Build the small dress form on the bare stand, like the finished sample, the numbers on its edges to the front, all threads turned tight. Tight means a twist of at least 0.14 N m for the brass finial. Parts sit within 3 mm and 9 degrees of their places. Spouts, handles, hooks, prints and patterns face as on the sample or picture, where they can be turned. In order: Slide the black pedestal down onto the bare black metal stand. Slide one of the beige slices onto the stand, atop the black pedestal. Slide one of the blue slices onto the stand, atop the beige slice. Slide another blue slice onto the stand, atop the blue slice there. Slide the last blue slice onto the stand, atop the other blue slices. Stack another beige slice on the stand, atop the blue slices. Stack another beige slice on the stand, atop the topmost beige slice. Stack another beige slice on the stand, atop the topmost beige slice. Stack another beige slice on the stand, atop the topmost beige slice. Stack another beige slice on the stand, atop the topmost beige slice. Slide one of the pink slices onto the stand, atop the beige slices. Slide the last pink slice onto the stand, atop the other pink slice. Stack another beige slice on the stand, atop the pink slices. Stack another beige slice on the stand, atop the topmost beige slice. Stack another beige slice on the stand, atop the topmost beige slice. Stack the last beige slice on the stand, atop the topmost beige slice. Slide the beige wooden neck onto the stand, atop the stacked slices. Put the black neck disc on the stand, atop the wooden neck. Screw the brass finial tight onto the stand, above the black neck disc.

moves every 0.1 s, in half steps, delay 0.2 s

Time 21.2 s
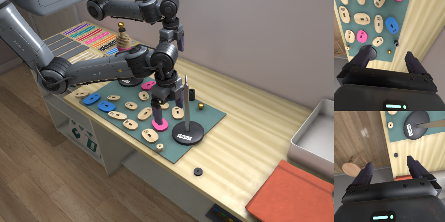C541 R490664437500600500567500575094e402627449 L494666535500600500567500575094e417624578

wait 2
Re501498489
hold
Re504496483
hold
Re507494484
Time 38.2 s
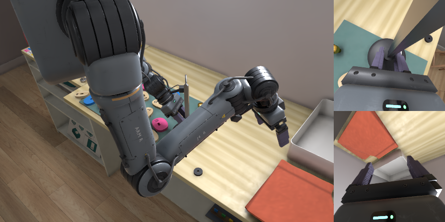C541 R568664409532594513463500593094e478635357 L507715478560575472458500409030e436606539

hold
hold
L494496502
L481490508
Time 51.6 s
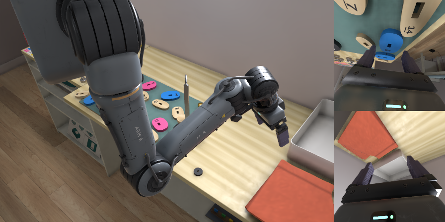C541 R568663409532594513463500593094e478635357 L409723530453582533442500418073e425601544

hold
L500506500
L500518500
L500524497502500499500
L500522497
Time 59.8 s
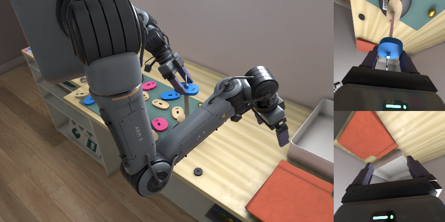C541 R568663410532594513463500593094e478635357 L507672479552582476541500591059e420591550

L498596501
L500594500
L500584500e514536473
L499572498e515530477
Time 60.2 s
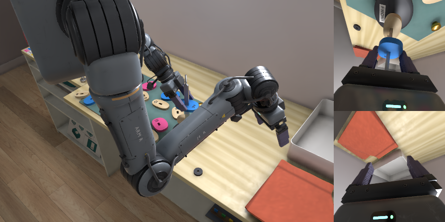C541 R568663410532594513463500593094e478635357 L507690479552582476541500591059e420600545

L498550501
L498528501
L500510500
hold
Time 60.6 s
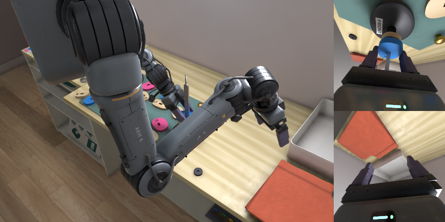C541 R568663409532594513463500593094e478635357 L507706479552582476541500591059e423607539

hold
L498502501500500500510
L498502501500500500508
hold
L500500500
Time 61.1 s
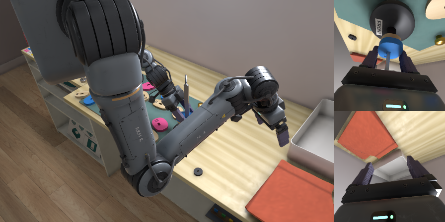C541 R568663410532594513463500593094e478635357 L507707479552582476541500591059e423608539

L500496500
L487490506
L469484516
L449480533500498500500
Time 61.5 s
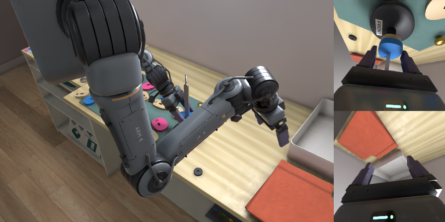C541 R568663409532594513463500593094e478635357 L506707479552582476541500591067e423608539

L442478546500496500500
L456492571500488500500
L477512593500480500503
L487522605500474500500
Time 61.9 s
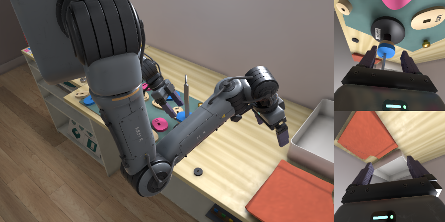C541 R568664410532594513463500593094e478635357 L496703487552582478539500592067e415601544

L488526607500474500504e488480510
L489526611502474499500e494484508
L489526611502472499500
L488526610500472500500
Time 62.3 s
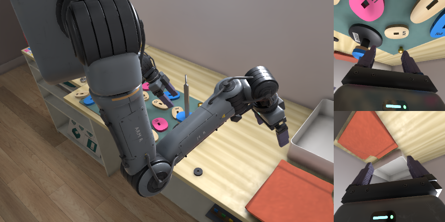C541 R568663410532594513463500593094e478635357 L492707510556582488521500598071e410595547

L488528607500474500503
L490534600500476500500
L490542584500480500500
L494544552500486500500
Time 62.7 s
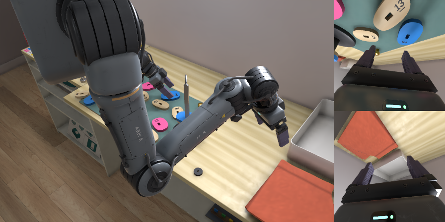C541 R568664410532594513463500593094e478635357 L490714534557582500500500600074e408594547

L497538524
L498524507
hold
hold
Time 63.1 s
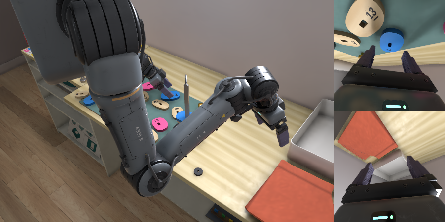C541 R568663409532594513463500593094e478635357 L489722544557582504492500600074e410599544

hold
L500512500
L500522500
L500524497
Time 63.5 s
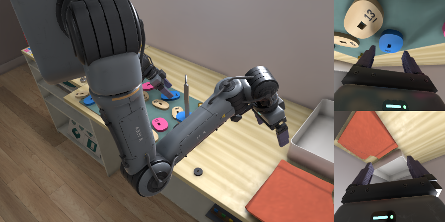C541 R568663410532594513463500593094e478635357 L488723544557582504492500600074e411600544

L500520500
hold
L500502500
L500500500
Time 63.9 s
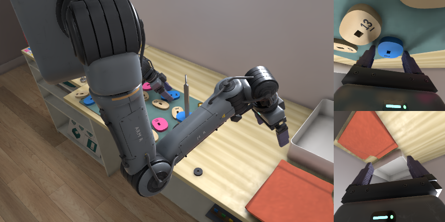C541 R568663409532594513463500593094e478635357 L488728544557582504492500600074e412603541

L500500500500498500460
L500500500500498500460
L500500500500500500460
L500500500500500500460
L500500500500500500490
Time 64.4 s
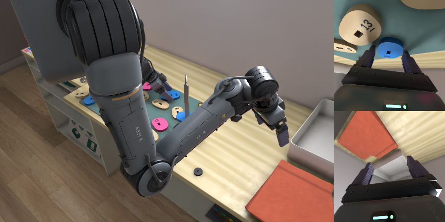C541 R568663409532594513463500593094e478635357 L488728544557582505491500600071e412604541

L500500500500500500490
L500490500500500500490
L500474500e496478517
L502450493500502500500e489460527
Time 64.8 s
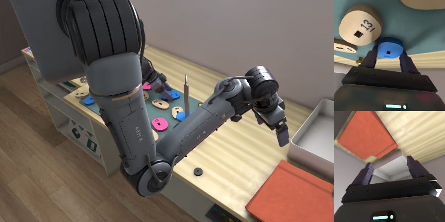C541 R568663410532594513463500593094e478635357 L488728544557582505491500600062e412604541

L509424477500508500500e480444535
L513410460500512500500e477438535
L516408447500514500500e482440531
L518408440500516500500
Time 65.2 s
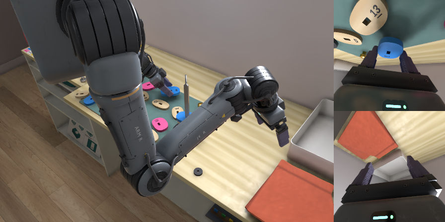C541 R568664410532594513463500593094e478635357 L489717542557582504494500600062e410595546

L518410438500518500500
L519410439499518498500
L519410439499518498500
L519410439500518500500
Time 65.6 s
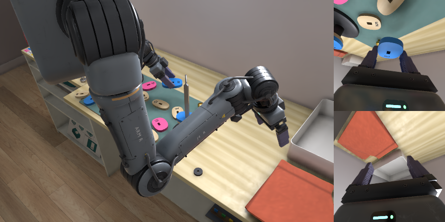C541 R568664410532594513463500593094e478635357 L493697530557582497506499600062e406583552

L518412438500518500500
L518410438500518500500
L517410439498516501500
L518410440497516500500
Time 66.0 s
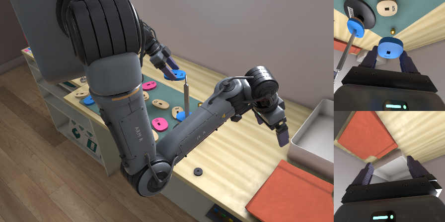C541 R568663410532594513463500593094e478635357 L497677516556582490519499598062e405574555

L518412440500518500500
L520420434500518500500
L522436427500514500500
L521462422500512500500
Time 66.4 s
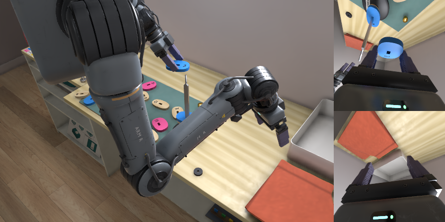C541 R568664410532594513463500593094e478635357 L500657503554582482531499595062e406569557

L522488421500508500500e560554494
L520502431498506501500e556554489
L516506447e542546488
L507506468500502500500e526526491
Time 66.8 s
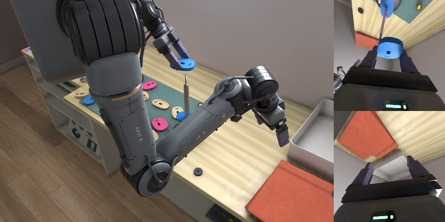C541 R568664410532594513463500593094e478635357 L505648486553582478540499592062e416577556

hold
L500500497
hold
hold
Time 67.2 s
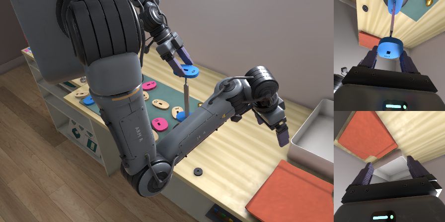C541 R568663409532594513463500593094e478635357 L507649478552582477542500591062e422584554

L498510501
L500522503
L500528500
L500532500
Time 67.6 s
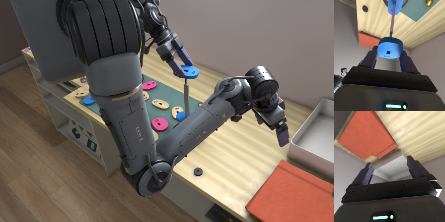C541 R568663410532594513463500593094e478635357 L507650478552582476542500591062e422584554

L500544500
L500554500
L500546500
L500538500
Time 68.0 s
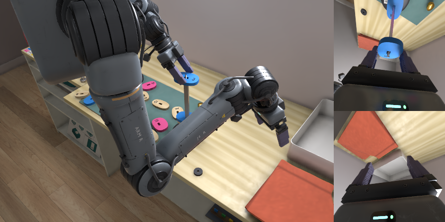C541 R568664410532594513463500593094e478635357 L507659479552582476542500591062e420587552

L498552501
L500572500
L500584500
L500590500
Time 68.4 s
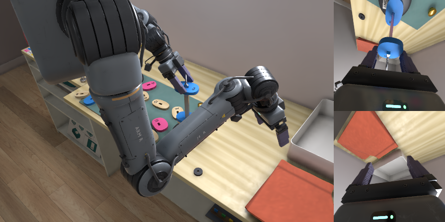C541 R568663410532594513463500593094e478635357 L507668479552582476542500591062e419592550

L500592500
L500590500e511538473
L500582500500498500500e513534476
L500568500
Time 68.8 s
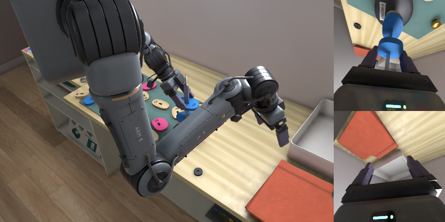C541 R568664410532594513463500593094e478635357 L507690479552582476542500591062e419600544

L500546500
L500526500
L500510500
hold
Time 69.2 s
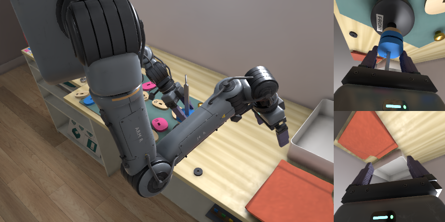C541 R568664409532594513463500593094e478635357 L507703479552582477541500591062e421607540

hold
L500504500500500500510
L500504500500500500508
hold
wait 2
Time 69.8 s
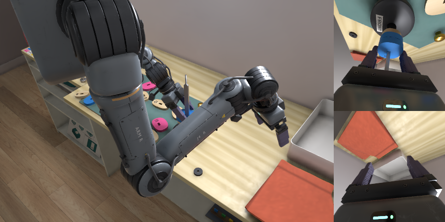C541 R568664410532594513463500593094e478635357 L507704479552582476541500591065e421607539

hold
L493496504
L479490510
L456482522
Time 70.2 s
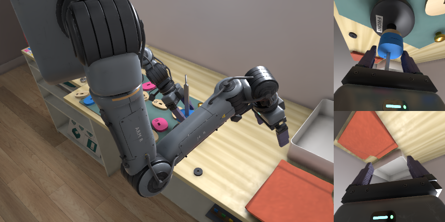C541 R568663409532594513463500593094e478635357 L507704479552582477541500591070e421607539

L431472532501496502500
L414480544501488504500
L409498553501478504500
L407512557502470506500
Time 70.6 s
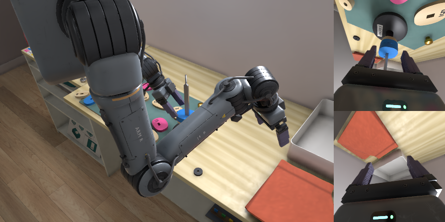C541 R568663410532594513463500593094e478635357 L496699484552583478539500592070e414601543

L406516559502466509500
L407516560502466509500
L407518560502466509500
L406518559501466507500
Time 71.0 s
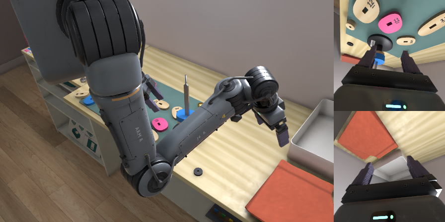C541 R568663409532594513463500593094e478635357 L475702497551586491517500599070e402592547

L406518559499466508500e480470507
L404518557499466508500
L406518559499466508500
L402518557499466508500
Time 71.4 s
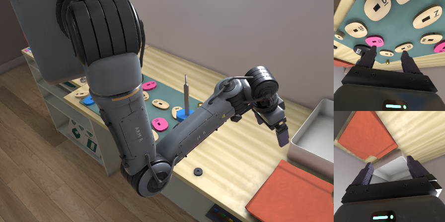C541 R568663409532594513463500593094e478635357 L454706510546589504491501600070e396585548

L404516557499466508500
L406516556498468510500
L404518557496468508500
L404518557496466508500
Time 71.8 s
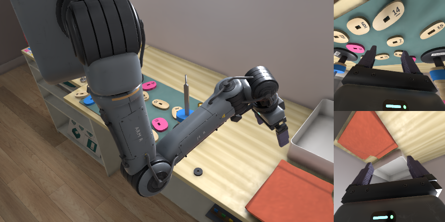C541 R568664410532594513463500593094e478635357 L433709522538592514466500594070e392580548

L405516554496466508500
L405516554496466508503
L403516556495466507500
L409522553495468507500
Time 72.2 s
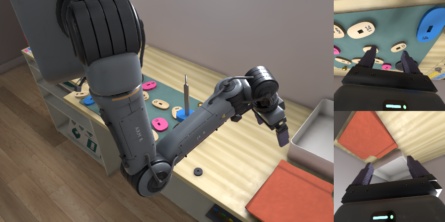C541 R568663409532594513463500593094e478635357 L411713534528594519443500582070e389577548

L418532548495472507500
L439538533495478504500
L467538517498488501500
L488530505
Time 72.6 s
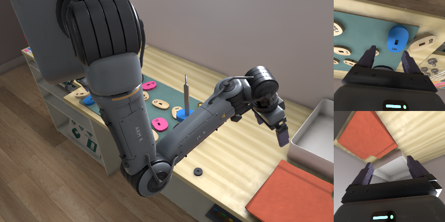C541 R568664410532594513463500593094e478635357 L392719546519596521426500567073e387578547

L497514500
hold
hold
hold
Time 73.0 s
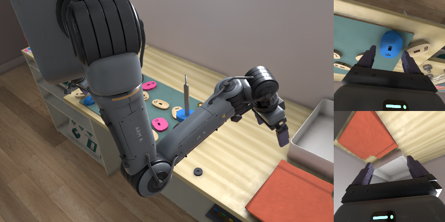C541 R568663409532594513463500593094e478635357 L390724547518596521424500565073e386583544

L501512502498500501500
L501522502
L503524500
L500520500e508520494
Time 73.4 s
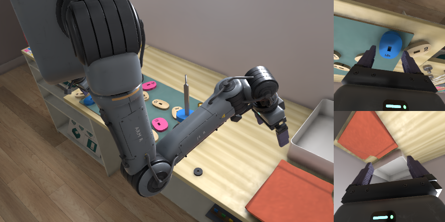C541 R568664410532594513463500593094e478635357 L390726547518596521424500565073e386584544

L501512502
hold
hold
L499500498500502500460
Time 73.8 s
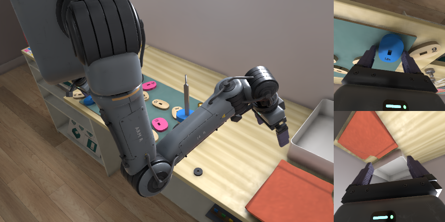C541 R568663410532594513463500593094e478635357 L390729547518596521424500565073e387587543

L500500500500502500460
L500500500500500500460
L500500500
hold
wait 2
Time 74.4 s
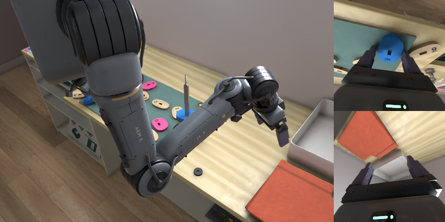C541 R568663410532594513463500593094e478635357 L390729547518596521424500565073e387587543

L500500500500500500460
L500500500500500500490
L500500500500500500490
L500488500500500500490
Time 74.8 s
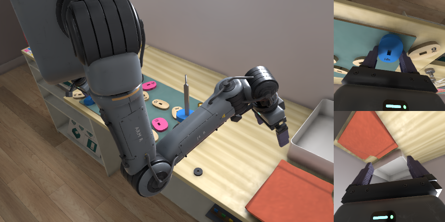C541 R568664410532594513463500593094e478635357 L390729547518596521424500565059e387587542

L500470500
L513450494500504500500
L539434481500512500500
L559432468500520500500
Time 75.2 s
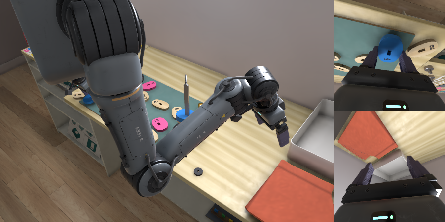C541 R568663409532594513463500593094e478635357 L390726547518596521424500565059e387585544

L575436458500524500500
L582442452499526498500
L582444452499528498500
L582444452500528500500
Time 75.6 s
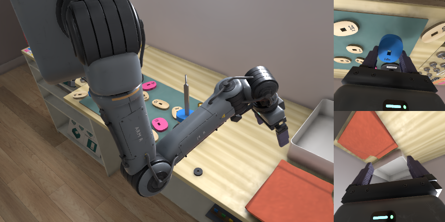C541 R568664410532594513463500593094e478635357 L404710539520596518435499576058e389572550

L582442452500528500500
L582444452499528498500
L583444453499528498500
L582442452500528500500
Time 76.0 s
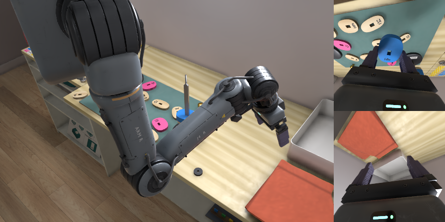C541 R568663409532594513463500593094e478635357 L422697529524596513453500588058e392563553

L582442452500526500500
L582444452500526500500
L582444452500528500500
L582444452500528500500
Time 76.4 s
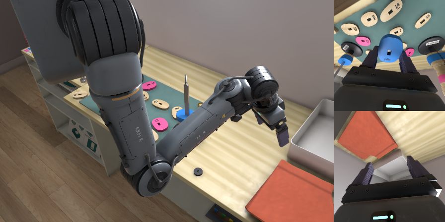C541 R568664410532594513463500593094e478635357 L440684518526596508472500596058e394558555

L582444452499526498500
L584442450497526500500
L581442450498528501500
L579444451501528502500
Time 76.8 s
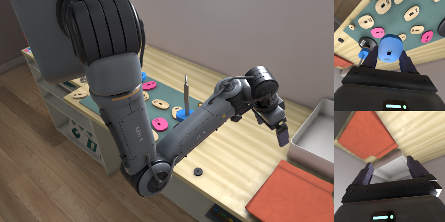C541 R568664410532594513463500593094e478635357 L458672507528596502492500600058e396559556

L579444451501528502500
L581444453500528500500e592590491
L581444453500526500500e616578489
L578450453500526503500e633552487
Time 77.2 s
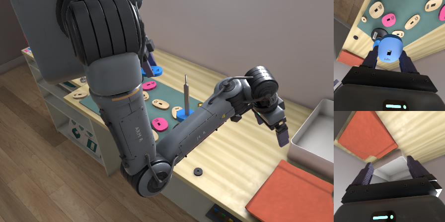C541 R568664409532594512463500593094e478635357 L477659496528596496514500599058e405574555

L579462451500524503500e639520488
L578478455501522502500e628502484
L572494458501518502500e607496481
L561504461500512500500e584490482
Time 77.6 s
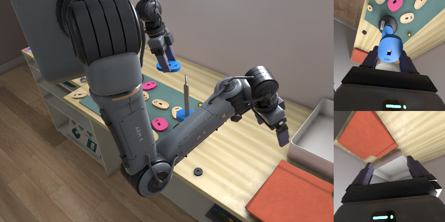C541 R568663410532594513463500593094e478635357 L494649486526596491532500595058e432585553

L549508469500510500500e564488486
L533508480e539490491
hold
L503500497
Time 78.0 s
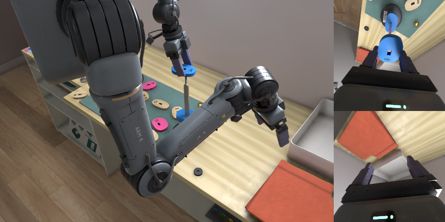C541 R568664409532594513463500593094e478635357 L507650479525596489541500591058e452584549

hold
hold
L497510500499500498507
L497520500e493498504
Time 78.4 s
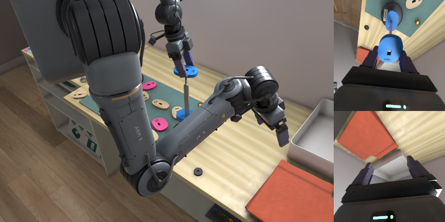C541 R568664409532594513463500593094e478635357 L508650478525596489541500591058e454583549

L497528500e498492504
L501534502e497500500
L500546500
L499554498
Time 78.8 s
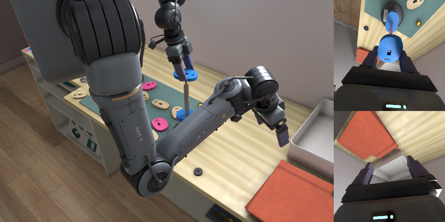C541 R568663410532594513463500593094e478635357 L508655478525596489541500591059e453583549

L500550500
L501540502
L500534500
L499532498499500498500e481522496
